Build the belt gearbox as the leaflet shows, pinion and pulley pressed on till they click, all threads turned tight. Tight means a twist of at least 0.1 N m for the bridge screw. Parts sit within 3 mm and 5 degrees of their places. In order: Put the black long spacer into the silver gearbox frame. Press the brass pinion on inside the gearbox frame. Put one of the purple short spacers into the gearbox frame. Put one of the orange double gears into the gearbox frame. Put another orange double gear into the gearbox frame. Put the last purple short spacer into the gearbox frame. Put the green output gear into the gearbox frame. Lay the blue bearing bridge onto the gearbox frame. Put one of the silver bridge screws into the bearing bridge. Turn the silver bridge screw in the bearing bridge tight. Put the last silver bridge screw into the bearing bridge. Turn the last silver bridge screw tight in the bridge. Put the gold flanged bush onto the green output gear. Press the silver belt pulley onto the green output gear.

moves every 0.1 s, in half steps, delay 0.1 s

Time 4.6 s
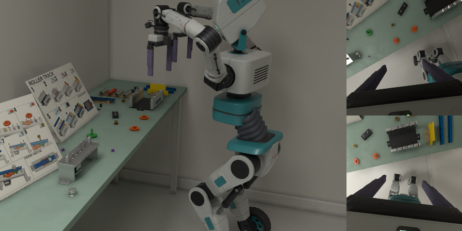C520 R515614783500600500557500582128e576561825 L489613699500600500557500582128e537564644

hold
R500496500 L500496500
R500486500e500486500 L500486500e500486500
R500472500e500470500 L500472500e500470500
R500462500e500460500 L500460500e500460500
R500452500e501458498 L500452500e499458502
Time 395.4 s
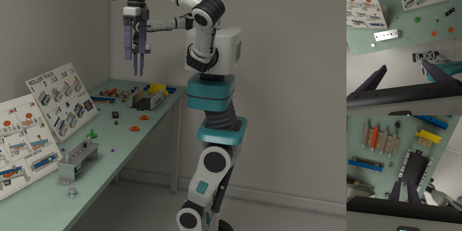C520 R455642802500600500600500494020e527568822 L468578618500600500527500596128e529532579

hold
hold
hold
Le493508495
hold
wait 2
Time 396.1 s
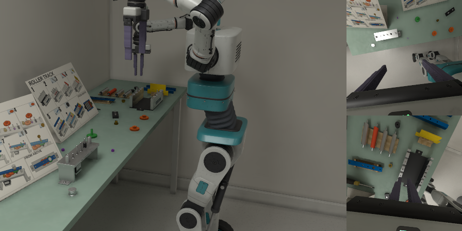C520 R455643802500600500600500494020e528568822 L469579618500600500527500596128e528534578

hold
hold
hold
Le493506495
hold
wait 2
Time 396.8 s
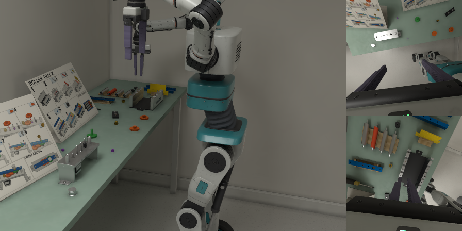C520 R455642802500600500600500494020e528568822 L468578618500600500527500596128e528534577

hold
Le505494504
Le516482515
Le524472522
Le522474521
hold
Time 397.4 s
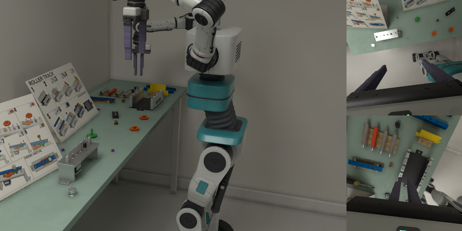C520 R455642802500600500600500494020e527568822 L469579617500600500527500596128e531531580

hold
hold
hold
Le495506496
hold
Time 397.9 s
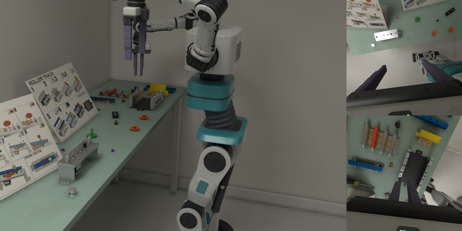C520 R455642802500600500600500494020e527568822 L468579618500600500527500596128e532529581

hold
hold
hold
Le496506494
hold
Le494508493
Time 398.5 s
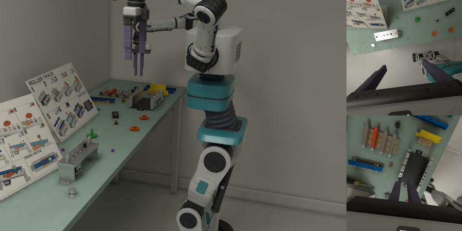C520 R455642802500600500600500494020e528568822 L469578618500600500527500596128e531531580

hold
hold
hold
hold
Le493506495
hold
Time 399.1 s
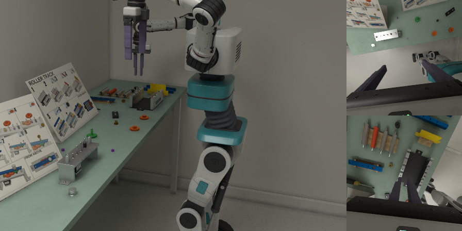C520 R455642802500600500600500494020e528568822 L469579618500600500527500596128e530532579

hold
hold
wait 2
Le494508493
hold
hold
